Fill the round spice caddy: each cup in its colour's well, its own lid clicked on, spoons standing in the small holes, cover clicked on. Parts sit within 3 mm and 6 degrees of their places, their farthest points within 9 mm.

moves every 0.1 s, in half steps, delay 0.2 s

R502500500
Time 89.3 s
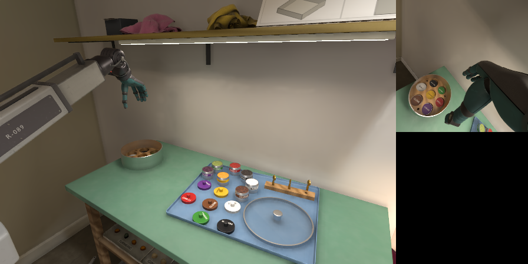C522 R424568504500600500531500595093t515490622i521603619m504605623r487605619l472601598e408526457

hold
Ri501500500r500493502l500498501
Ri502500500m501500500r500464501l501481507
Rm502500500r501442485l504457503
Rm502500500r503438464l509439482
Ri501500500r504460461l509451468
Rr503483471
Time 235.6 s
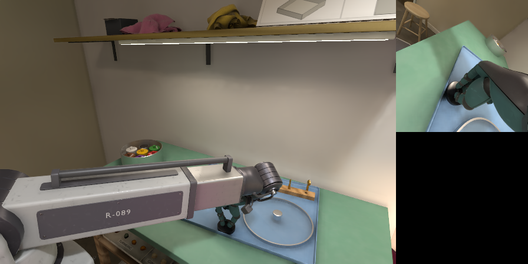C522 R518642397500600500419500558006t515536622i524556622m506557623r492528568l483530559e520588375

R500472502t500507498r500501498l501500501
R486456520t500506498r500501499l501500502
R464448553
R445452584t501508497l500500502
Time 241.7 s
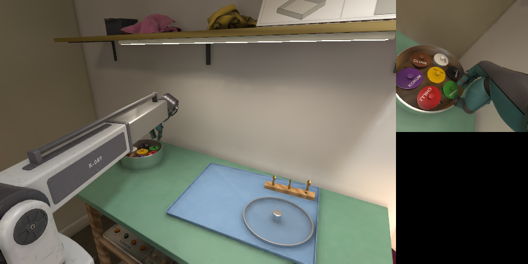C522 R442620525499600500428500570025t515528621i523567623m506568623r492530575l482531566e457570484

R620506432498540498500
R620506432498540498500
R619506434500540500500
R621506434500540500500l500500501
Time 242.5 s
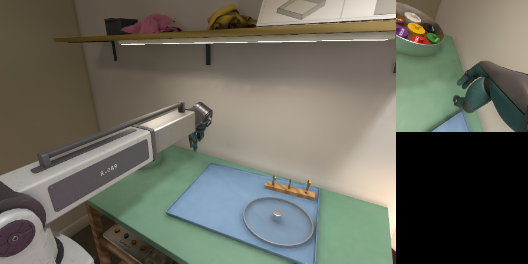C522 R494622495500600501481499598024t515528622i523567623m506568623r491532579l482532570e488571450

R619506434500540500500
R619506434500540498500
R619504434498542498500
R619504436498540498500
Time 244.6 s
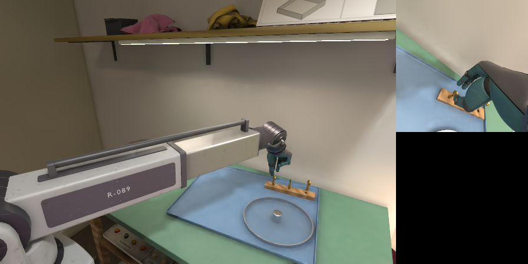C522 R572629450500600500559500581019t515531622i523565623m506565623r491532579l482532570e538576412

R500518500
Rt500504500i500497499m500495500
R500500502i501499500m500495500
R500500502t500503500i501500500m500495500
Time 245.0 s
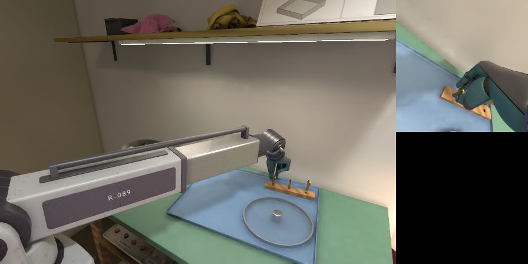C522 R572635450500600500559500581008t515536622i523560622m506560623r491532579l482532570e538582412

Rt500504500m500495500
Rt500503500m500497500
Rt500499500m500501500
Rm500501499
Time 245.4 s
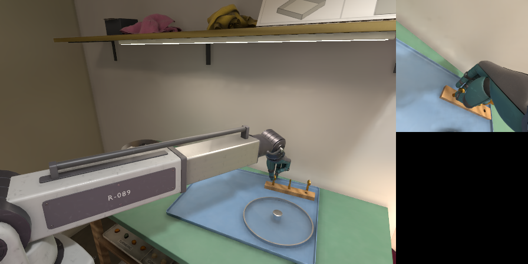C522 R572635450500600500559500581004t515539622i524559622m506556623r491532579l482532570e538582412

hold
hold
hold
Rt500504499i499504501m500499500
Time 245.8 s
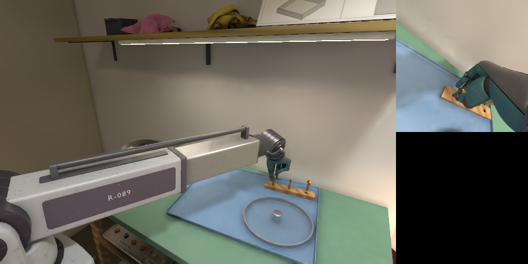C522 R572635450500600500559500581005t515538622i524559622m506557623r491532579l482532570e538582412

Rt501509497i499502500m500496499r500499496l501499498
Rt500503500i500502501m500497500r500500499l500500501
Rt499499500i500498500m499500500
Rr500500501
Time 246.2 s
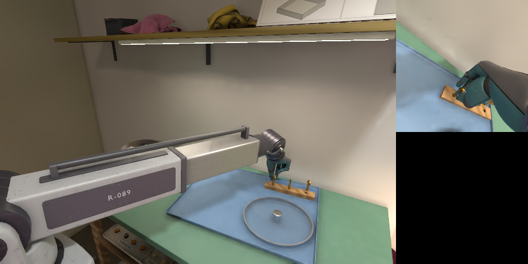C522 R572635450500600500559500581003t516541622i523562622m507556623r491531577l482532569e538582412

Ri500497500
Ri500496499
Ri500496499m501500500
Ri500496499
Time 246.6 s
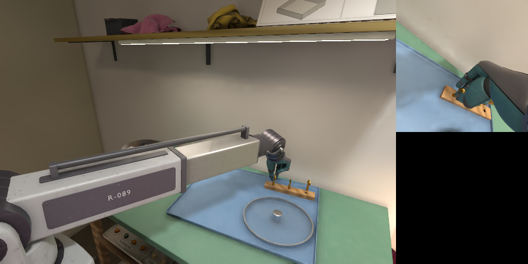C522 R572635450500600500559500581005t515539622i524560622m506557623r491532579l482532570e538582412

Ri501500500
Ri501500500
Ri500497499
hold
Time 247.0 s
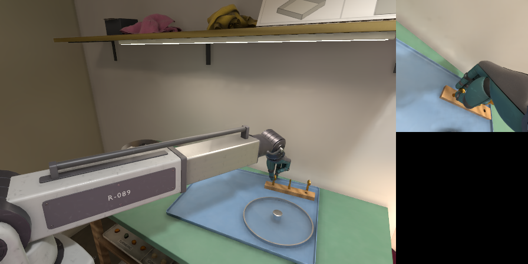C522 R572635450500600500559500581003t515538622i524556622m507557623r491532579l482532570e538582412

hold
Rt500501500i500502501m500499500
Rt501505498i499500500m499497498r500499498l501500499
Rt501508497i499499500m499495498r500499496l502499496
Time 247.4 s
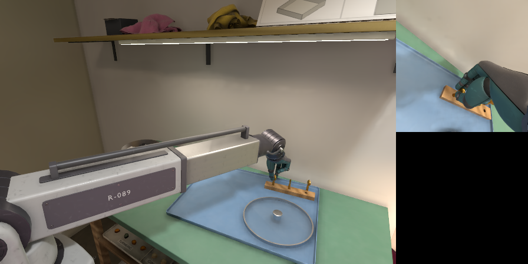C522 R572635450500600500559500581002t515538622i524553621m507557623r491532579l482532570e538582412

hold
Rr500499496l502499496
R500496502m500495498r500499496l501499496
R500480502i500499500r500499496l501499496
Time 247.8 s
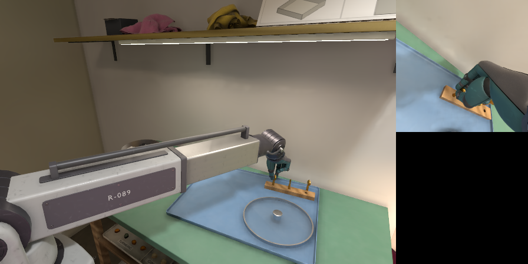C522 R572635450500600500559500581000t516541621i523553621m506556623r491531576l483531567e538582412

R493456505t499505499r500499496l501500496
R468430519500498500500r500499496
R439416534500494500500t499505498i500499499r500499496l501500498
R408430551500488500500t499506498i500498500m500494498r500499496l500500498
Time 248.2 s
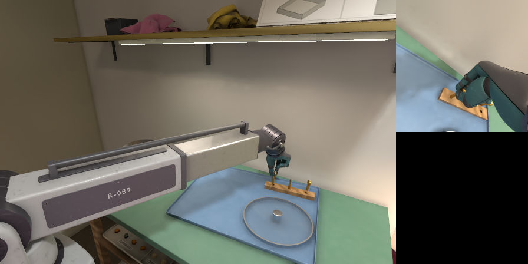C522 R571629451500600500559500581000t516541621i523553621m506556623r491529572l484530562e537579413

R387454563500482500500
R378474570500476500500r500500496l500501499
R376486569500474502500
R374494571500472502500
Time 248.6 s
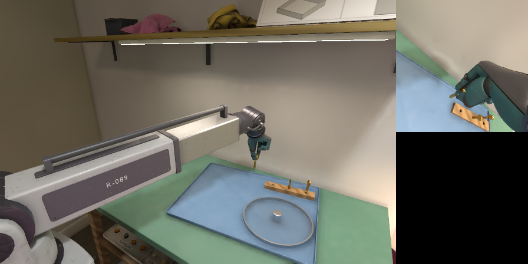C522 R551616462501600500550500586000t516541622i524552620m507556623r492528568l483530559e523567419

R374496571500474500500
R374496571500474500500t498506498r500500497
R374496571500474502500
R376496571502472502500
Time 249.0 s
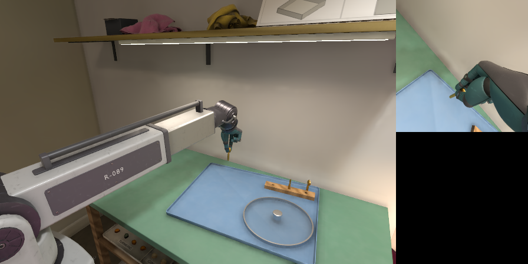C522 R525614476501600500533500594000t516541622i523552620m507556623r492529567l483531558e504565430

R376496569502472502500
R376496569500474502500
R376496571500474502500
R376496571502474502500
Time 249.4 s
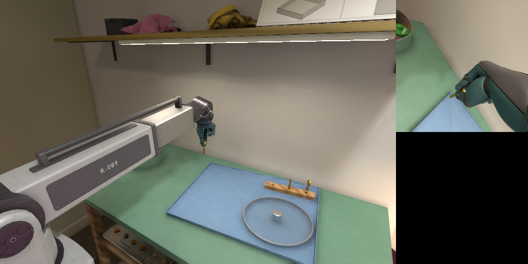C522 R499613490500600500514500599000t515541622i523552620m507556623r492529566l483531558e487564441

R376496571502474500500
R374494571500474500500
R376496569500474502500
R376502567502476502500
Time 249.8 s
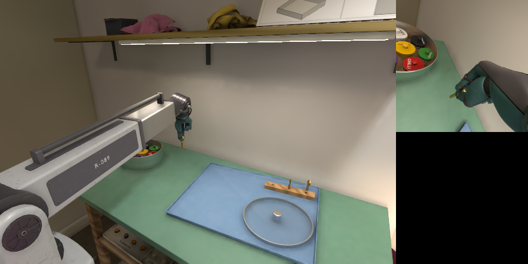C522 R476612503501600500498500600000t515541622i523552620m507556623r492529566l483531558e469563454

R385508565502480502500
R412518549500488502500
R448526531
R477520514
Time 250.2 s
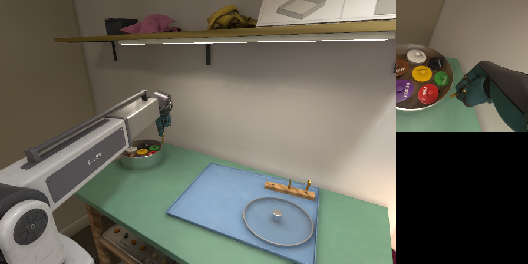C522 R448613519501600500480500598000t515541622i523552620m507556623r492529566l483531558e452563467

hold
hold
hold
R502500500502498500500
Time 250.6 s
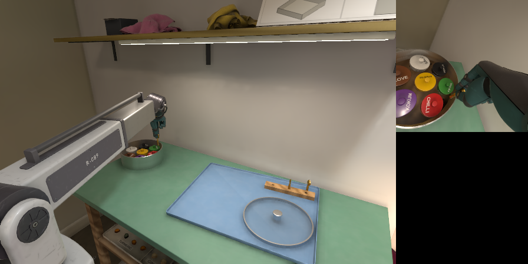C522 R443616522500600499480501598000t515541622i523552620m507556623r492529566l483531558e446566472

R502502500
R502518500502500498500
R502536500505500497500
R500544500
